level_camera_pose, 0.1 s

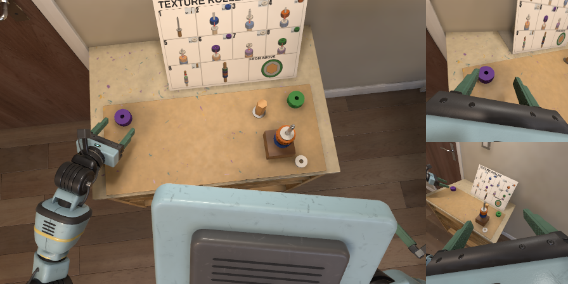R 371 624 49, -43 42 80, 69 -41 59, 110. L -279 933 273, 31 54 78, 93 1 -37, 75. Base. Camera 1030, 0 97 24, 100 0 0
R593656262457542580569459559110 L430733318531554578593501463075 B500500500

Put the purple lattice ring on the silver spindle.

L425738321526554580595501468075
